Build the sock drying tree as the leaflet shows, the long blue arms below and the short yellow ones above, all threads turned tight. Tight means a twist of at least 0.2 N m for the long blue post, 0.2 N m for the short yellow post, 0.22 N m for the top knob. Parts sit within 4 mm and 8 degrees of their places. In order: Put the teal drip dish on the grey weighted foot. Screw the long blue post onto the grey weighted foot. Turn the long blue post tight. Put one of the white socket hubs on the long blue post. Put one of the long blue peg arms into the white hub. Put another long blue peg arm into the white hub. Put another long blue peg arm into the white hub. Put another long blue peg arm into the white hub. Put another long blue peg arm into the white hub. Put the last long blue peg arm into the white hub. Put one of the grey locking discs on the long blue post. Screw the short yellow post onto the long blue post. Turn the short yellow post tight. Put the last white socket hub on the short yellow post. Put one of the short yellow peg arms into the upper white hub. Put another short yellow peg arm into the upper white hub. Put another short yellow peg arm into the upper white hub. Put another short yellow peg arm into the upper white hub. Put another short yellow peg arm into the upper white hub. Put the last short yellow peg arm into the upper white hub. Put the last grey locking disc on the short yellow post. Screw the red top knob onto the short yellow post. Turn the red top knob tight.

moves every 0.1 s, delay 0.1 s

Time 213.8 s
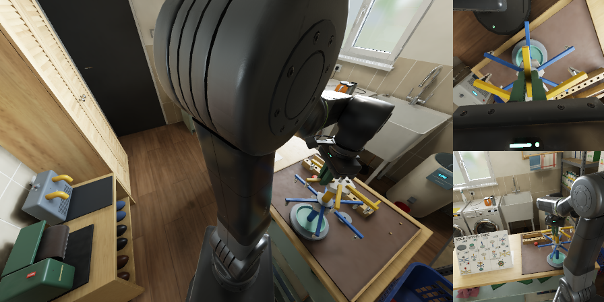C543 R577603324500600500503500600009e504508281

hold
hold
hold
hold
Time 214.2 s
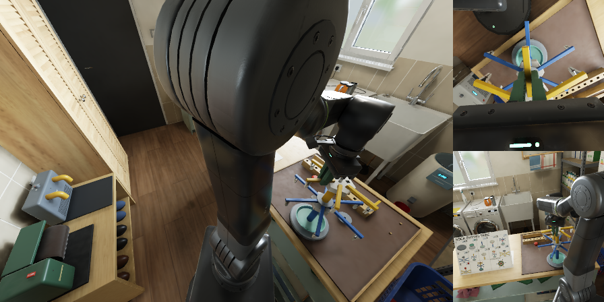C543 R577603324500600500503500600009e504508281

hold
R499499501
R500488501500501500500
R503474501500503500500
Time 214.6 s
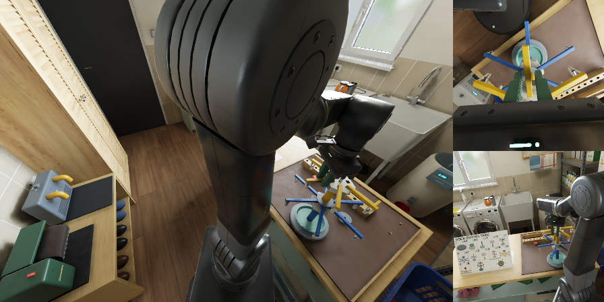C543 R577602325500600500503500600021e504508281

R518470502500511500500
R538476505500522500500
R552492507500532500500
R557508508500539500500
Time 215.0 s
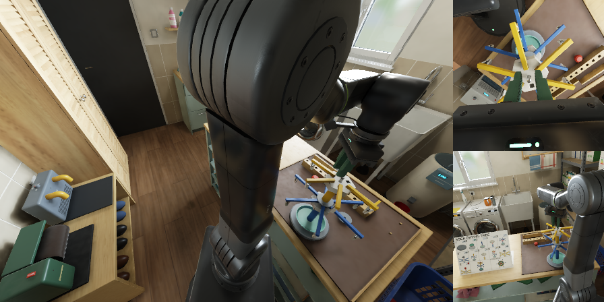C543 R589591326500600501527499596021e507508284

R556520508500543500500
R555526507500544500500
R552530507500544500500
R551533507500544499500
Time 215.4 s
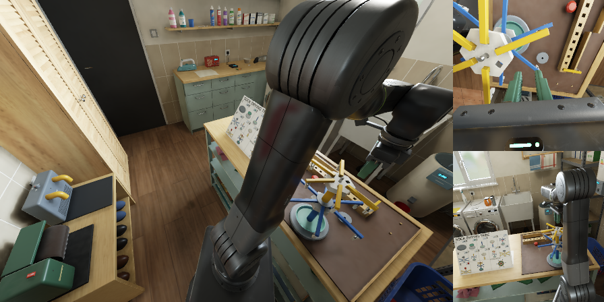C543 R613600329499600500579500561021e528511297

R549535506499544499500
R547537506499543499500
R546539507500543499500
R544540506500544499500
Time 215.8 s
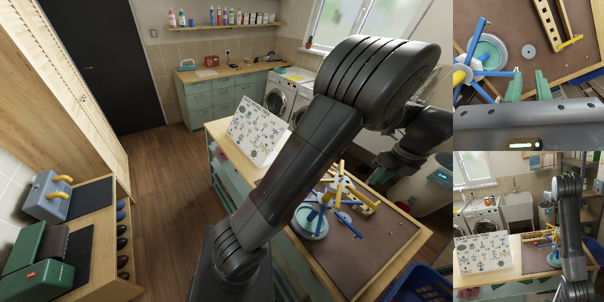C543 R634616332500600500600500500021e550519307

R543542506500544499500
R541544506500544499500
R537546505500543499500
R534548504501540499500
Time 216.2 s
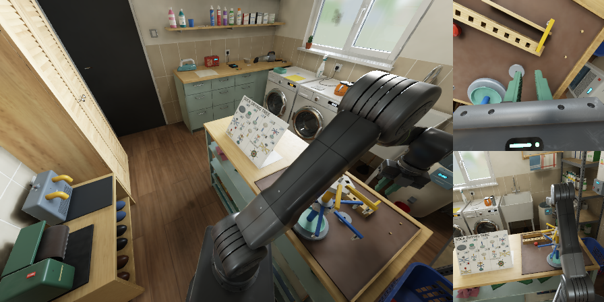C543 R653635334500600499579500438021e570533314

R527547504501531499500
R519544503500520499500
R511534502500510499500
R505524501500504499500
